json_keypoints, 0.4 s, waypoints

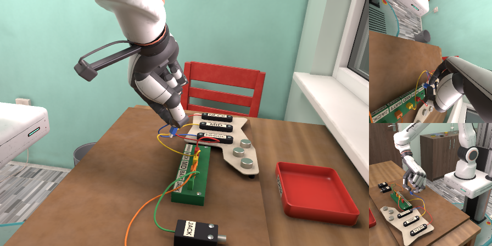R 557 42 859, 51 17 -84, -55 82 -16, 0, tips 25 52 155, 26 79 157, 9 64 89, -14 61 79, -32 59 72. Base. Camera 645 -515 1106, -12 91 -40, 99 15 6
{"arm": {"points": [495.7, 21.5, 960.2, 562.6, 34.1, 860.9, 551.6, 50.5, 857.6], "thumb": [24.5, 51.8, 154.8], "index": [25.9, 79.5, 156.7], "middle": [9.2, 64.4, 88.6], "ring": [-14.5, 61.1, 79.5], "little": [-31.7, 59.1, 72.0]}, "base": [0.0, 0.0, 0.000]}

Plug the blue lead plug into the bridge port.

{"arm": {"points": [497.5, 35.8, 949.8, 581.5, 42.8, 863.8, 574.9, 61.4, 861.2], "thumb": [25.6, 61.8, 150.8], "index": [27.4, 71.0, 152.7], "middle": [9.3, 64.0, 88.9], "ring": [-14.9, 60.6, 79.7], "little": [-31.2, 59.1, 71.9]}, "base": [-0.1, 0.0, 0.000]}
